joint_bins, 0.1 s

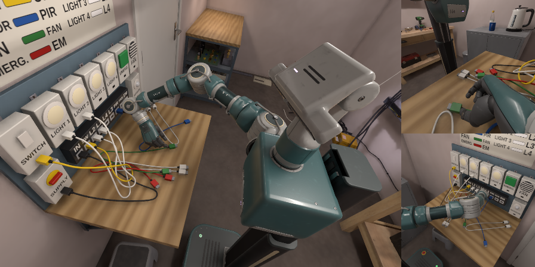R joints 95 42 -126 69 -39 99 93, 431 -264 51, -55 -27 -79, -43 90 -1, 14, tips 15 27 124, 15 68 126, 6 43 74, -10 40 66, -21 39 60. Torso joints 701. Base. Camera 253 312 738, 3 -71 -71, -97 -19 15

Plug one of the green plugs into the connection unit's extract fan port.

128 130 127 131 126 125 127 37 128 128 128 128 128 128 128 128 128 128 128 128 128 128 128 128 128 128 128
